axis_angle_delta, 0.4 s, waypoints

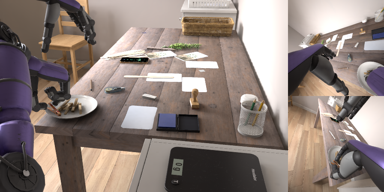R 565 -85 30, -1 6 -100, 99 16 0, 7, tips 29 58 195, 31 107 198, 11 76 130, -17 70 115, -37 68 105. L 713 36 227, 0 0 -100, -100 0 0, 168, tips 26 19 216, 37 -183 218, 7 -183 219, -22 -184 213, -49 -181 180. Camera 289 -1124 551, 51 75 -43, 82 -57 -1

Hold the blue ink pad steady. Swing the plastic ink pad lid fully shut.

right position: 0.0 0.1 6.0; rotation: -0.62 0.65 0.44 0.1; gripper: 0.6; thumb: 0.0 0.0 0.0; index: 0.0 -0.1 0.0; middle: 0.0 0.0 0.1; ring: 0.0 0.0 0.0; little: 0.1 0.1 -0.1
left position: 0.0 0.0 0.0
